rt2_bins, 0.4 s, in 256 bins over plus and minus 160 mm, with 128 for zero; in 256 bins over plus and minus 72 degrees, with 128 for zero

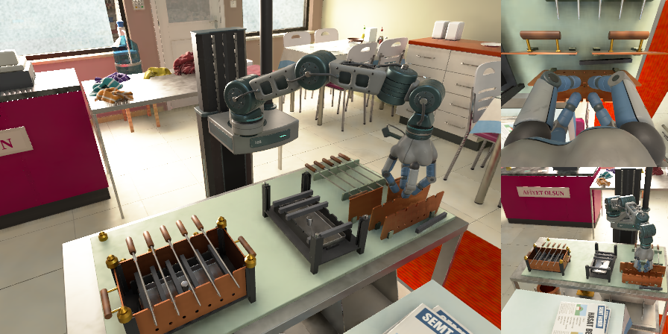R 680 166 117, -1 0 -100, 70 71 -1, 26, tips 0 -22 158, 22 0 157, 0 22 157, -22 0 157. Base. Camera 1156 -561 623, -78 40 -49, 48 88 -3

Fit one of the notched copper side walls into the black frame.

0 128 128 109 128 128 128 214 128 128 128 128 128 128 128 128 128 128 128 128 128 128 128
